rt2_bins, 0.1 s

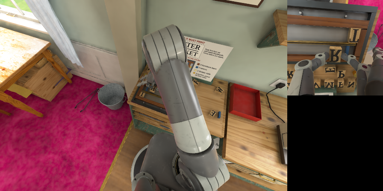R 522 293 79, 0 5 -100, 2 100 5, 35, tips 0 -30 176, 30 115 164, 0 28 178, -30 116 164. Base. Camera 2 180 877, 46 17 -87, 35 -94 0

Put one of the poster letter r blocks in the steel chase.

0 128 128 125 128 128 129 221 128 128 128 128 128 128 128 128 128 128 128 128 128 128 128
